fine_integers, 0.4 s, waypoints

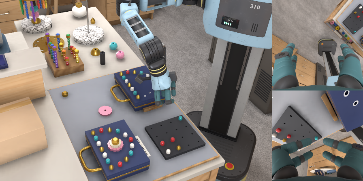R 496 -140 94, -9 33 -94, -97 -23 1, 22, tips 18 -19 109, 19 19 109, -19 19 109, -19 -19 109. L 474 234 343, 0 0 -100, 0 -100 0, 112, tips 19 66 131, 19 -66 131, -19 -66 131, -19 66 131. Base. Camera 1408 128 920, -71 -31 -64, -42 90 3
49587,-13978,9382,-22741,18075,4128,2228,1849,-1928,10857,1857,1920,10873,-1857,1943,10900,-1857,-1925,10891,47382,23393,34318,-31405,0,23,11170,1855,6610,13104,1857,-6609,13104,-1857,-6609,13104,-1857,6614,13101,0,0,0

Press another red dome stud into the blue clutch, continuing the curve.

58543,-6948,8057,-21676,19083,3737,2228,1848,-1858,10835,1857,1897,10821,-1857,1881,10889,-1857,-1876,10869,47392,23420,34287,-31427,-1,39,11170,1855,6611,13104,1857,-6609,13104,-1857,-6609,13104,-1857,6614,13101,12,-5,-2
